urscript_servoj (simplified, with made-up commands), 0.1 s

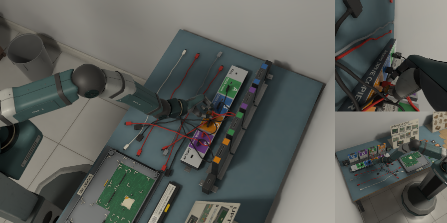R joints 51 77 77 -37 -58, 495 -577 58, -4 -76 -64, 98 -14 10, 1, tips 12 36 123, 16 58 125, 7 45 62. Torso joints 769. Base. Camera -152 -756 1431, 39 23 -89, 37 -93 -7
servoj([0.8961, 1.3367, 1.3512, -0.6479, -1.0163])
rq_move(253)
set_thumb([0.012, 0.036, 0.123])
set_index([0.016, 0.058, 0.125])
set_middle([0.007, 0.045, 0.062])
set_torso([0.769])
set_base([0.000, 0.000, 0.0000])

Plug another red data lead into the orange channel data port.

servoj([0.8961, 1.3451, 1.3434, -0.6484, -1.0163])
rq_move(254)
set_thumb([0.020, 0.061, 0.112])
set_index([0.022, 0.030, 0.112])
